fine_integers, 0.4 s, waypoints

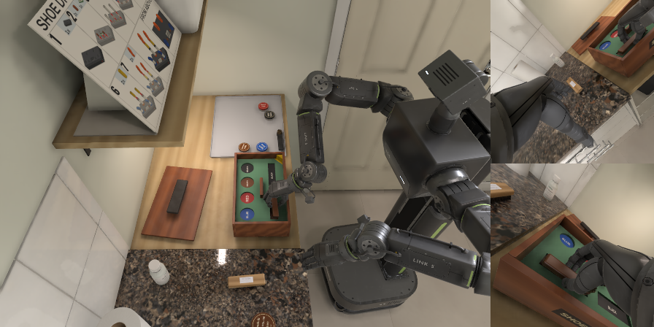R 547 19 83, 12 2 -99, 98 -17 12, 17, tips 12 24 104, 20 53 105, 5 54 105, -8 34 48, -18 34 43. L 468 285 191, 0 0 -100, -97 25 0, 81, tips 13 10 103, 18 -89 104, 3 -90 105, -11 -90 102, -24 -88 86. Base. Camera 705 624 1088, -6 -62 -78, -99 14 -3
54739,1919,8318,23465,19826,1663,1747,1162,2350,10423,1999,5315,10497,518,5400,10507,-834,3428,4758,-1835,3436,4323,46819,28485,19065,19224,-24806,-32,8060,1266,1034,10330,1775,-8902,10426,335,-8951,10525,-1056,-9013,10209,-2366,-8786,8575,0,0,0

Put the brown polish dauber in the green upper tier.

55112,1996,7901,24097,20342,350,370,1347,3564,10117,1899,4661,10307,488,4808,10291,-840,3439,4734,-1808,3440,4323,46840,28532,19044,19226,-24806,-32,8060,1265,1032,10331,1775,-8901,10426,335,-8950,10525,-1057,-9013,10209,-2366,-8786,8575,9,-11,-1
